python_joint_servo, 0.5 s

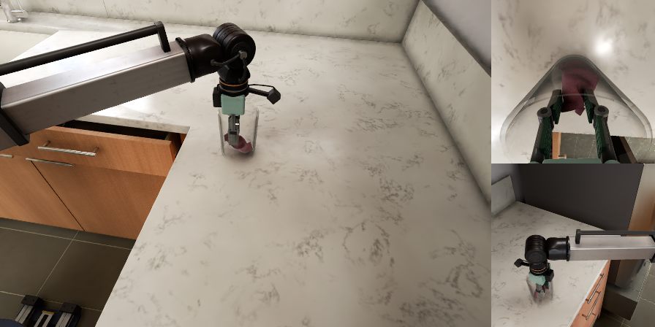R joints -36 96 270 275 0 -96 -152, 864 581 1038, 0 0 -100, 13 -99 0, 34. Torso joints 674. Camera 967 39 1504, -9 69 -72, 99 15 2
arm.servo_j([-0.620, 1.672, 0.270, 0.275, -0.001, -1.674, -2.650])
arm.gripper.move(0.034)
torso.move(0.674)

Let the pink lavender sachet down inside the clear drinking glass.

arm.servo_j([-0.618, 1.713, 0.275, 0.280, -0.001, -1.714, -2.648])
arm.gripper.move(0.037)
